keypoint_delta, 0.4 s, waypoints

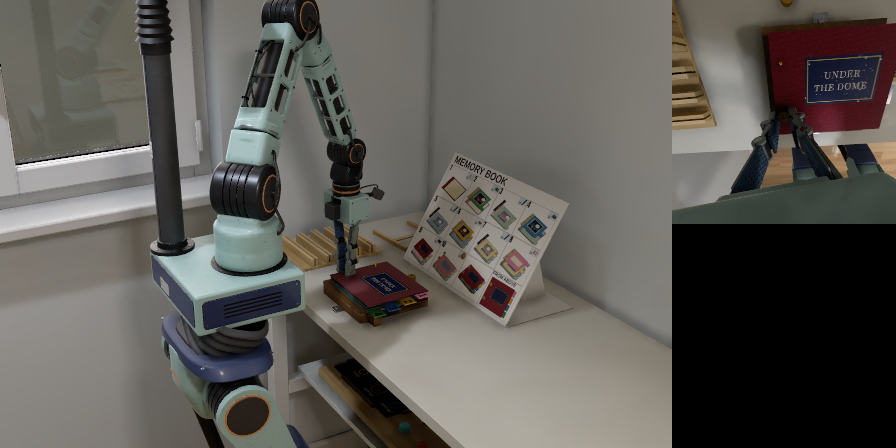R 14 882 1926, -1 100 -1, 64 0 -77, 18. Base. Camera 954, 0 37 93, 100 1 0

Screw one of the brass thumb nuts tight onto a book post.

R500501500529500490471500509 B500500500
